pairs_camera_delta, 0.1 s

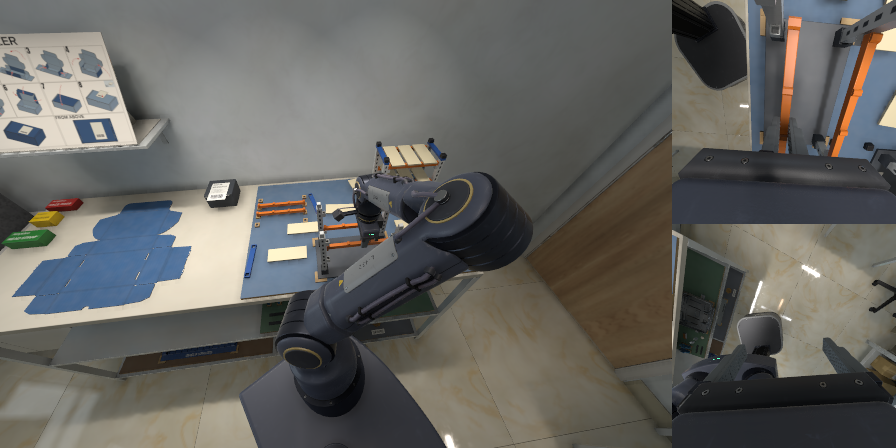R 512 263 206, 0 66 75, 61 60 -52, 110. L 89 57 724, 0 66 75, -12 -74 66, 11. Base. Head 53 49. Camera 725, 0 -66 -75

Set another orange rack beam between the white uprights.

R: position x=+0 y=+0 z=+0 | L: position x=+0 y=+4 z=+1 rotation rx=+0.0 ry=+0.0 rz=+0.0 grip=-11 | head pan=-0.2 tilt=+0.0
